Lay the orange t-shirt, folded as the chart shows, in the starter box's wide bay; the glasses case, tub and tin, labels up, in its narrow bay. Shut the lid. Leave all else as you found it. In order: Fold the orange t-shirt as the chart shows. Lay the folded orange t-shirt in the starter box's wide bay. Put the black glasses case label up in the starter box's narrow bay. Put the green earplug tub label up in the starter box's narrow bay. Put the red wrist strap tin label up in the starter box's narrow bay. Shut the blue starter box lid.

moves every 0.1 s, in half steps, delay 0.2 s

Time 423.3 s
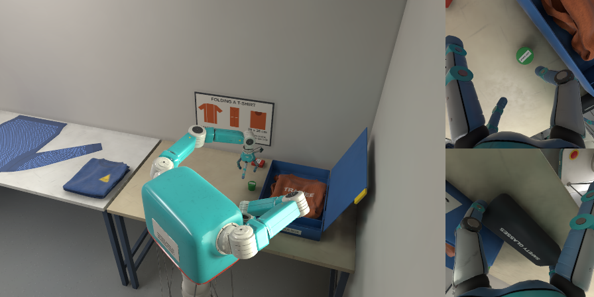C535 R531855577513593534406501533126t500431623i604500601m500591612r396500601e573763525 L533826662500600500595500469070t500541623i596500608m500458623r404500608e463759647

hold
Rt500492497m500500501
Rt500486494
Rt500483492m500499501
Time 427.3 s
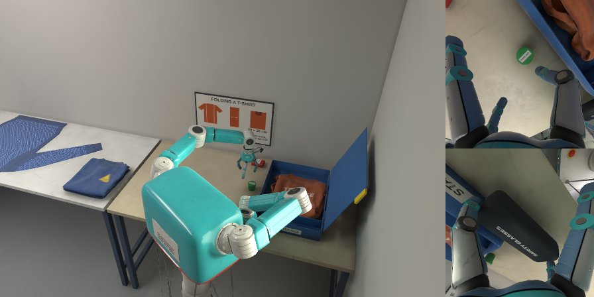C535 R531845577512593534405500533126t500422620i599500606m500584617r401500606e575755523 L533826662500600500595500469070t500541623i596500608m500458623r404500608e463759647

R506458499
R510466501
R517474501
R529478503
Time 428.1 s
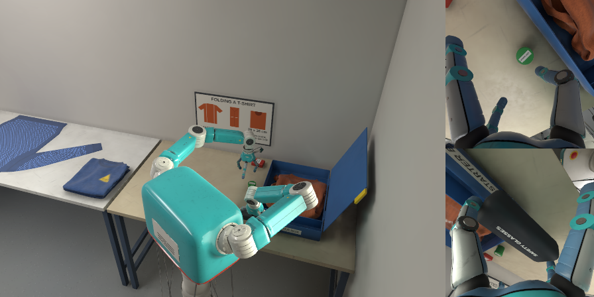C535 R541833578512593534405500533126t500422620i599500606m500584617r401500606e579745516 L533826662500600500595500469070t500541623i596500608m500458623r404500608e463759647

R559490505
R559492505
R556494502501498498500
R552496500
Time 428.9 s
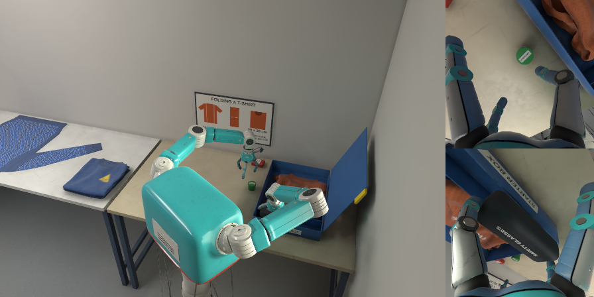C535 R566831580511593534405500532126t500422620i599500606m500584617r401500606e585743505 L533826662500600500595500469070t500541623i596500608m500458623r404500608e463759647

R551498498
R552498500
R551498498
R548498496
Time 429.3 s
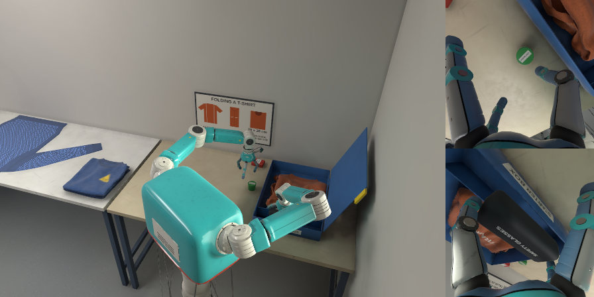C535 R578831581511593534405500532126t500422620i599500606m500584617r401500606e587744501 L533826662500600500595500469070t500541623i596500608m500458623r404500608e463759647

R549498494
R548500493
R545502490
R542502488
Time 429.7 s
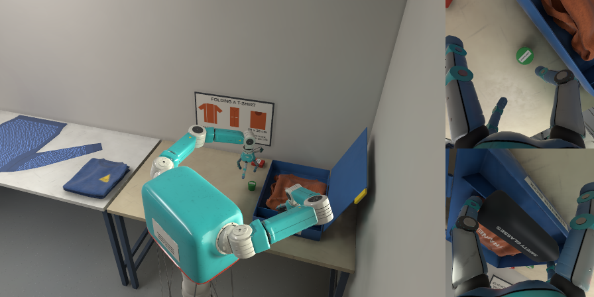C535 R589831580511593535405500532126t500422620i599500606m500584617r401500606e589746498 L533826662500600500595500469070t500541623i596500608m500458623r404500608e463759647

R534506487
R526510488
R519508493
R511506496
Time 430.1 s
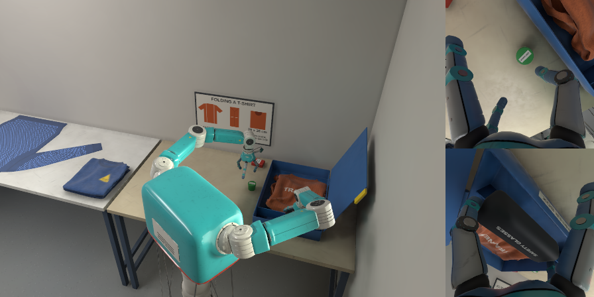C535 R597834577511593535405500532126t500422620i599500606m500584617r401500606e590749495 L533826662500600500595500469070t500541623i596500608m500458623r404500608e463759647

hold
R500498497
hold
hold
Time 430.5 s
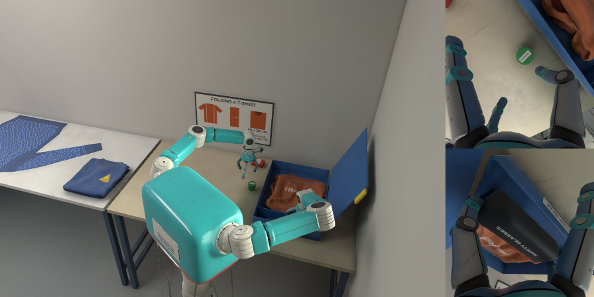C535 R599835577511593535405500532126t500422620i599500606m500584617r401500606e591750494 L533826662500600500595500469070t500541623i596500608m500458623r404500608e463759647

R498500499
R498504499
R498510499
R498516499e498506509
R498522499
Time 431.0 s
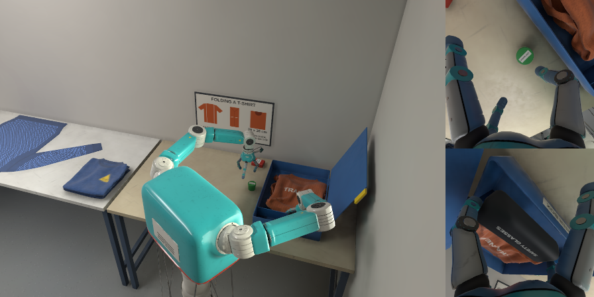C535 R599836577511593535405500532126t500422620i599500606m500584617r401500606e591751495 L533826662500600500595500469070t500541623i596500608m500458623r404500608e463759647

R498524499
R498526499
R498524499
R498524499
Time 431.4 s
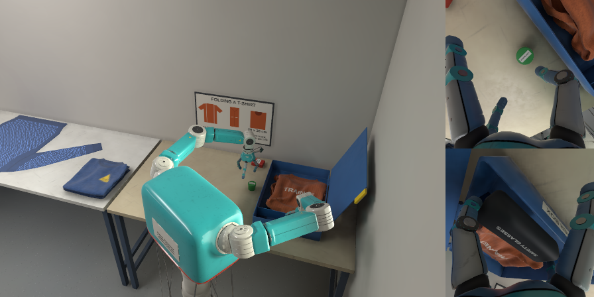C535 R599842577511593535405500532126t500422620i599500606m500584617r401500606e590754496 L533826662500600500595500469070t500541623i596500608m500458623r404500608e463758647

R500524497
R500524497
R498524499
R498522499
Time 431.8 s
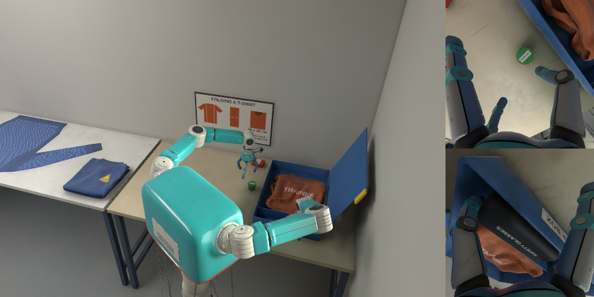C535 R599848577511593535405500532126t500422620i599500606m500584617r401500606e590758497 L533826662500600500595500469070t500541623i596500608m500458623r404500608e463758647

R498518499
R497514497
R498506499
R498500499
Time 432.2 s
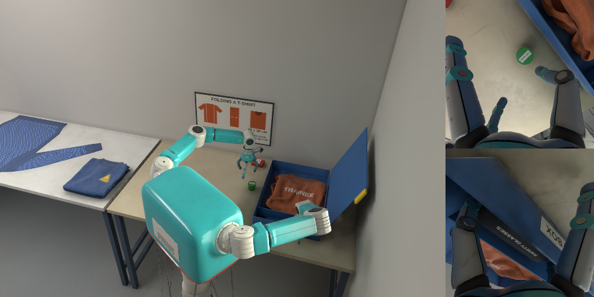C535 R599853577511593535405500532126t500422620i599500606m500584617r401500606e590762498 L533826662500600500595500469070t500541623i596500608m500458623r404500608e463758647

hold
hold
R498498499498500499500t500489494i500500501m500509493r500500501
Rm500513490
Ri499500501m500513490r501500501
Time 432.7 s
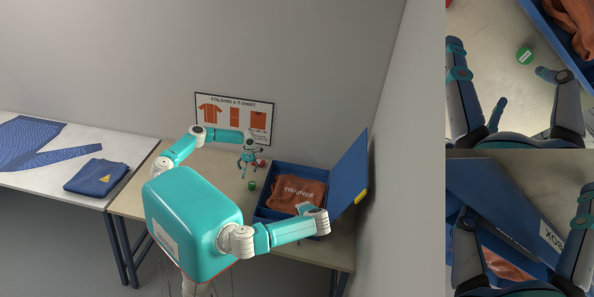C535 R599854577511593534405500532126t500421619i600500605m500585616r400500605e590762498 L533826662500600500595500469070t500541623i596500608m500458623r404500608e463758647

R500498500t500496498m500507495
Rt500502502m500498502
Rt500504503m500495504
R498496499
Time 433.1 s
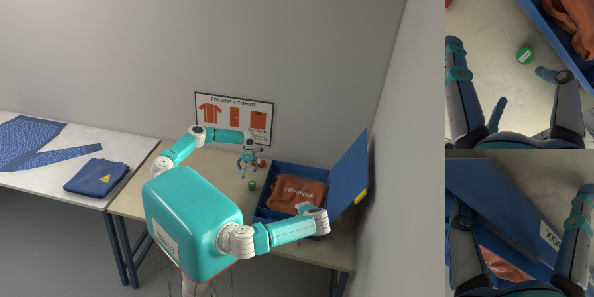C535 R599854577512593534405500532126t500412615i597500608m500596608r403500608e589762499 L533826662500600500595500469070t500541623i596500608m500458623r404500608e463758647

Rm500497502
Rt500501500
Rt500501500m500499501
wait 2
R498490499 L500498500
R498480499 L501502498503500500500
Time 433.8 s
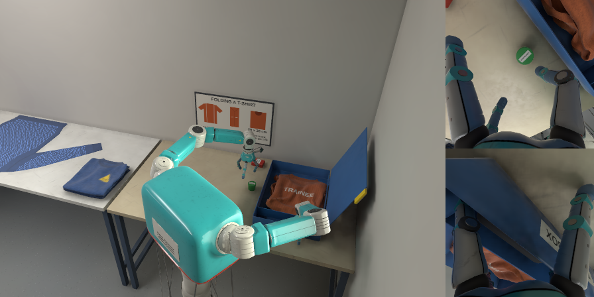C535 R599854577512593534405500532126t500416617i597500608m500591612r403500608e589762499 L533826662500600500595500469070t500541623i596500608m500458623r404500608e463758647

R496466499e502474494 L504506495504500498500
R496452499e502462494 L507508495505500497500
R495438496 L508512496508500496500
R492430494 L511514496510500498500
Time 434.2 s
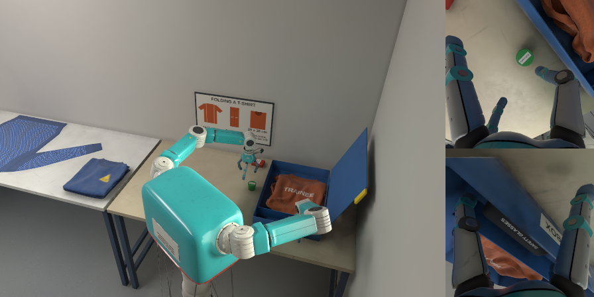C535 R599848577512593534405500532126t500416617i597500608m500591612r403500608e590757498 L534828662501600503595500469070t500541623i596500608m500458623r404500608e464760647

R487436484 L509516495510500498500
R479448472 L509518495511500496500
R470460454 L507520495509500495500
R465470439e505460450 L507520495509500495500
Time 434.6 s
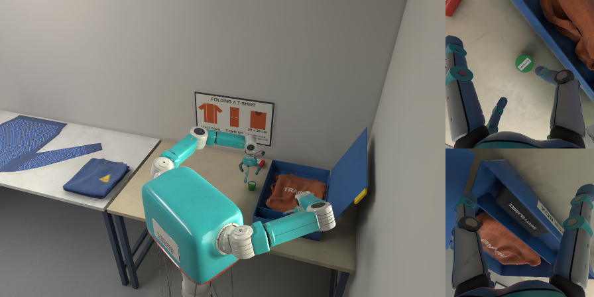C535 R596835573512593534405500532126t500416617i597500608m500591612r403500608e591748492 L537832661503599511595500469070t500541623i596500608m500458623r404500608e465761646

R464484434 L505520497511500496500
R466494438 L505520497511502496500
R467500436 L505522497510500498500
R467498436 L503522497508500496500
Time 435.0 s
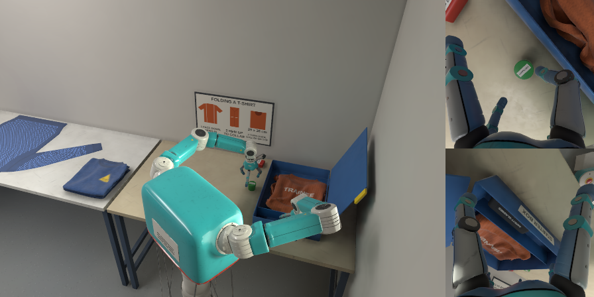C535 R589831560512593534405501532126t500416617i597500608m500591612r403500608e592741481 L538837661506598518595500468070t500541623i596500608m500458623r404500608e466763646

R467498436 L501522498507500495500
R467500436 L500522500504500498500
R469502435500500503500 L501524498503500500500
R471502434 L501524498
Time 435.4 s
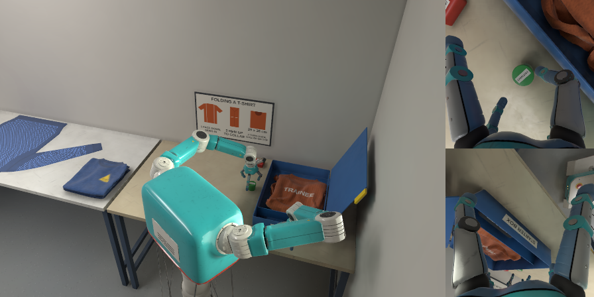C535 R582831546512593534405501532126t500416617i597500608m500591612r403500608e593741470 L539843661508597523595500468070t500541623i596500608m500458623r404500608e467766645

R473500441500500500500e495498456 L500520497
R477500452 L498516499
R484500469 L500512500
R490502478 L500508500
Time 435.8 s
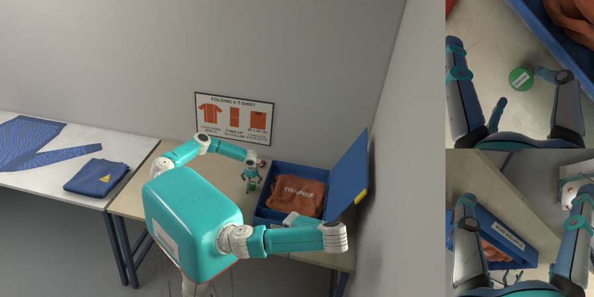C535 R577832533512593535405500532126t500416617i597500608m500591612r403500608e592740459 L539848661508597524595500468070t500541623i596500608m500458623r404500608e468769644

hold
L498498499
R498496499
hold
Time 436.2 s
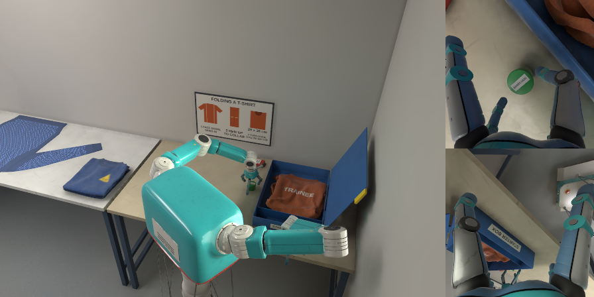C535 R575832531512593534405500532126t500416617i597500608m500591612r403500608e591741457 L540849661508597524595500468070t500541623i596500608m500458623r404500608e469769643

hold
L498504499
L498510499
L500514497
L500514497
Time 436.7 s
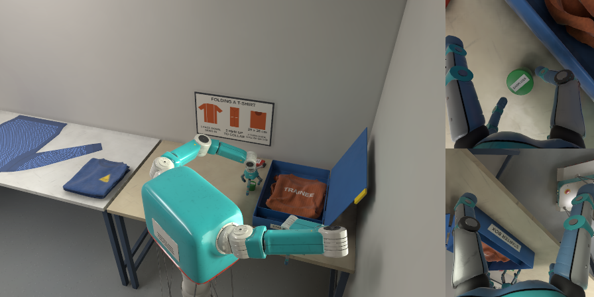C535 R575832531512593534405500532126t500416617i597500608m500591612r403500608e591741457 L540851661508597524595500468070t500541623i596500608m500458623r404500608e469770643

L500514497
L500512497
L498506499
hold
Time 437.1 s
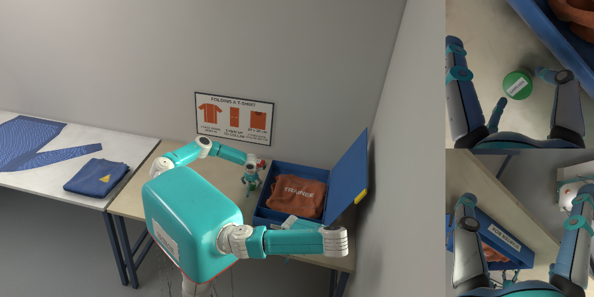C535 R575832531512593534405500532126t500416617i597500608m500591612r403500608e591741457 L540854660508597524595500468070t500541623i596500608m500458623r404500608e469772642

hold
Lt500491500m500508500
R498498499 Lt500487500m500507503
Lm500507503
Lm500507502
